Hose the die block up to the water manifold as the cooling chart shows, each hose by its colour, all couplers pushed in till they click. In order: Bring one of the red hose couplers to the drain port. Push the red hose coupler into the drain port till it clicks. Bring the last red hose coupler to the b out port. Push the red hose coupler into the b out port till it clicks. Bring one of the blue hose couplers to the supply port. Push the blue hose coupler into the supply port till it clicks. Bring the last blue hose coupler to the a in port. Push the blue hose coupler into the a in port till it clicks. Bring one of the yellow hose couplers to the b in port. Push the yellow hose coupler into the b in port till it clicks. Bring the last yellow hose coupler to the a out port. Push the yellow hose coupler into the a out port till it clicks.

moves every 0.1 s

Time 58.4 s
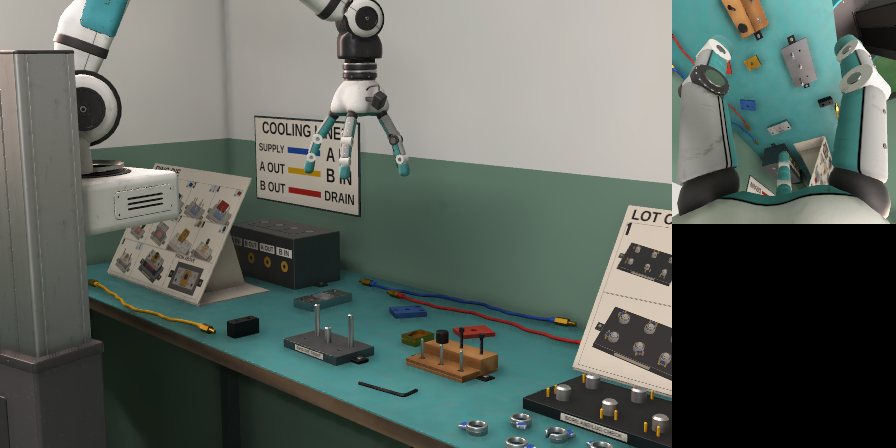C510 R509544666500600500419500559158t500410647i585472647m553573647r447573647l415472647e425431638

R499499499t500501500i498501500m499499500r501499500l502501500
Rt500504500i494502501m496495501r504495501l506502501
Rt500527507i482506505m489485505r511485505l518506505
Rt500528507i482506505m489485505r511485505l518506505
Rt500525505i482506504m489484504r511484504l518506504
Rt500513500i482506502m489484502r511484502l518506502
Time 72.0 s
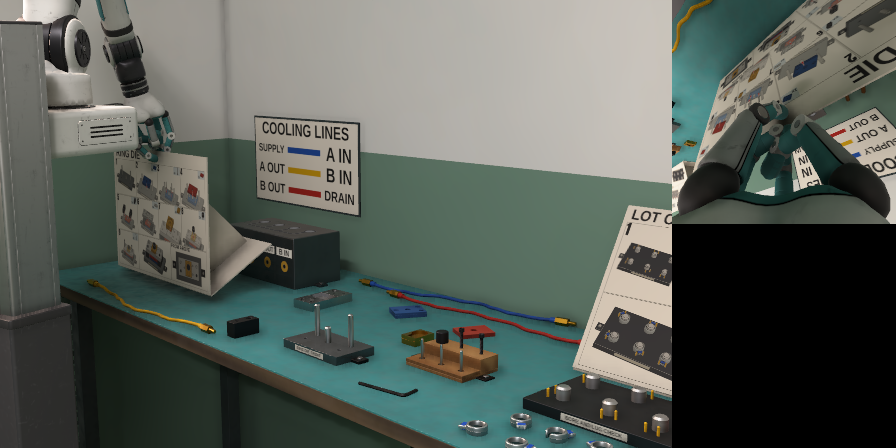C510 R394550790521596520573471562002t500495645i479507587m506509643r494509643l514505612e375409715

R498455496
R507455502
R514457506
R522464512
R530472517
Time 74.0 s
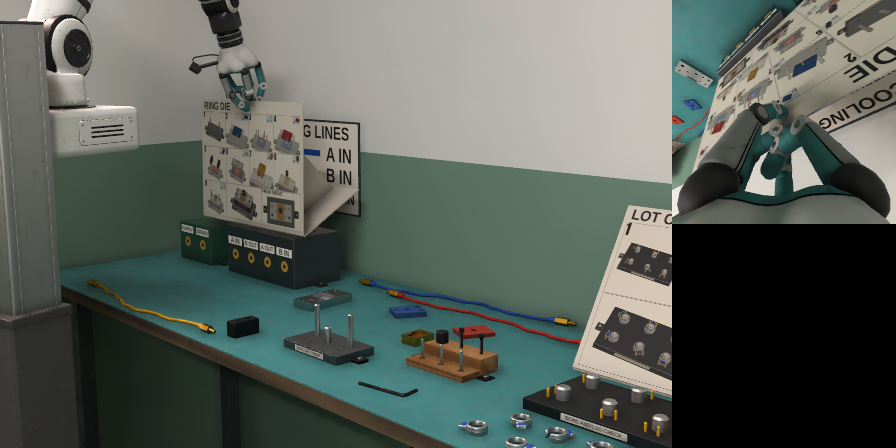C510 R445526820521596519573472562002t500495645i479507587m506510643r494510643l514505612e393418726

hold
R508500504500500500500
R515501511499500501500
R520503515498500502500
R520503515498500503500
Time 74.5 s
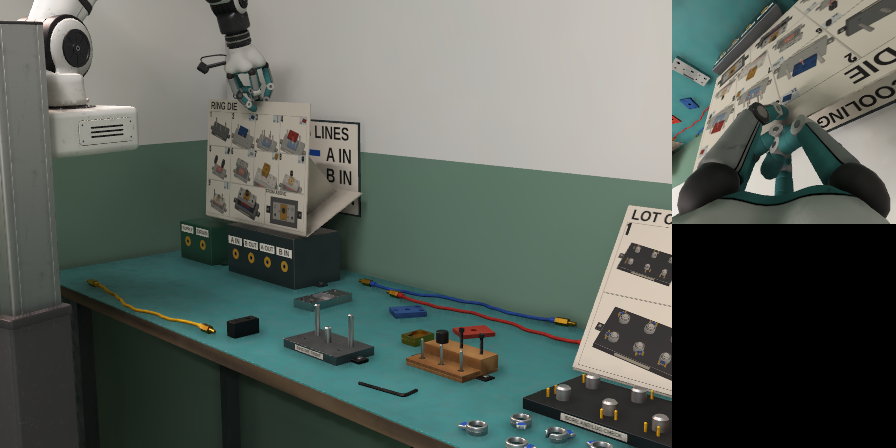C510 R450526825520597517573474563003t500496644i479507587m506510643r494510643l514505612e396422731

R520505514498500503500
R519507514498500502500
R519509514498500502500
R519510514498500503500
R519512514498500503500
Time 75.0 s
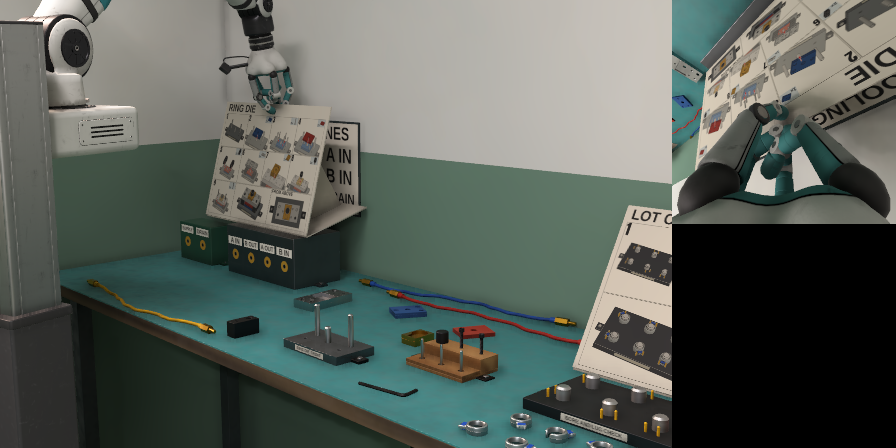C510 R461529833514598513575481564004t500496644i479507587m506512644r494512644l514505612e405434741

R518514513498500502500
R515514511498500502500
R512513508
R506509503499500501500
R502504499500500500500
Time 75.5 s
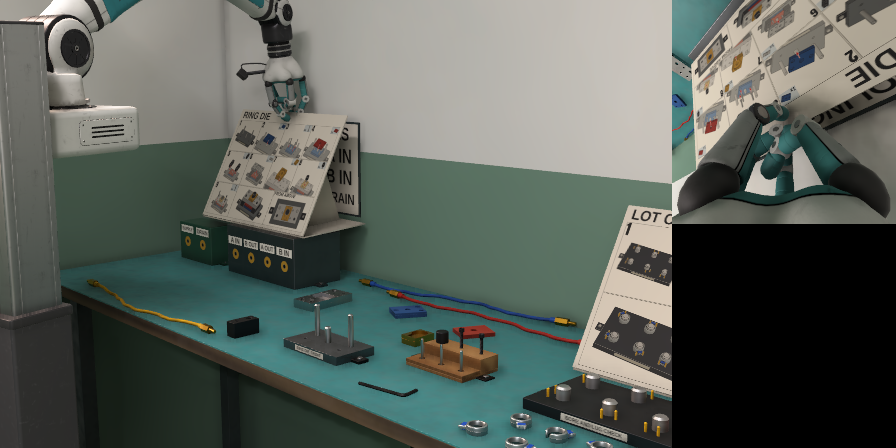C510 R468534840510599509575487565006t500497643i479507587m506514645r494514645l514505612e411448748

hold
hold
Rt500493504m502500498r499500498
Rt500488502m505506500r495506500
Rt500486503m506505500r494505500
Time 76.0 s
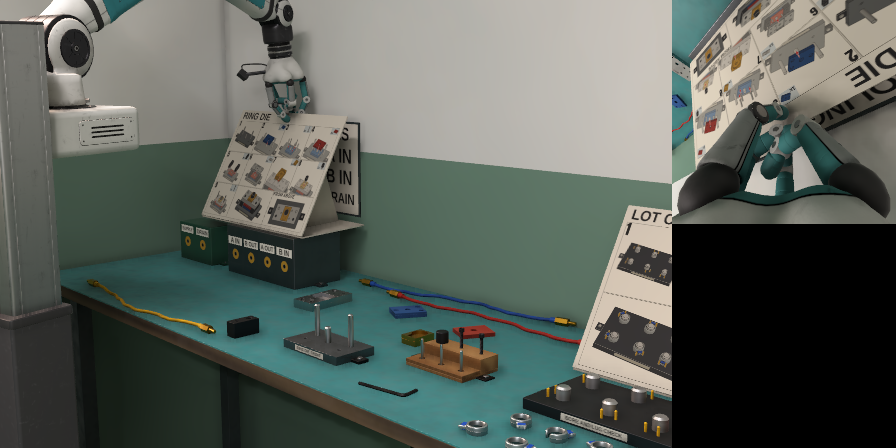C510 R468535840510599509575486565011t500493645i479507587m508515644r492515644l514505612e411448748

Rt500486502m506505499r494505499
Rt500486501m506506499r494505499
R499499498t500486501m505505501r495505501
Rt500486500m502503502r497503502
Rt500492498m501500502r499500502
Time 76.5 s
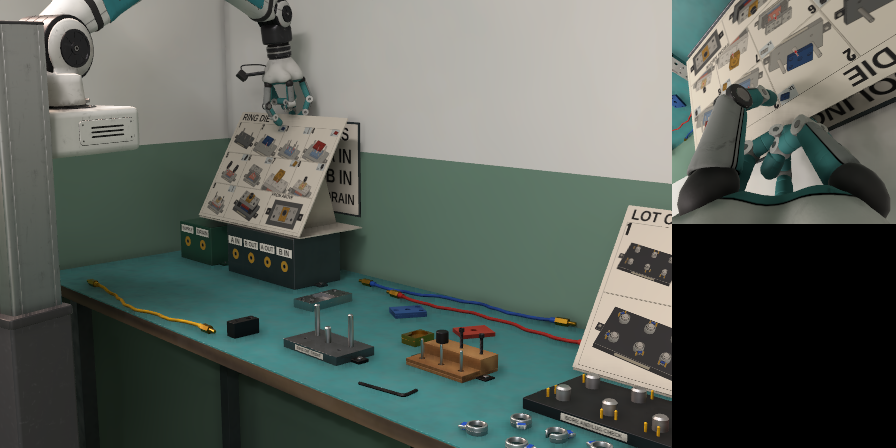C510 R468535840510599510575486565041t500471647i479507587m516523645r484523645l514505612e410447748

Rt500498498
Rm500498501r501499501
hold
Rt500499501
R501497498t500498501
R502487499t500497501
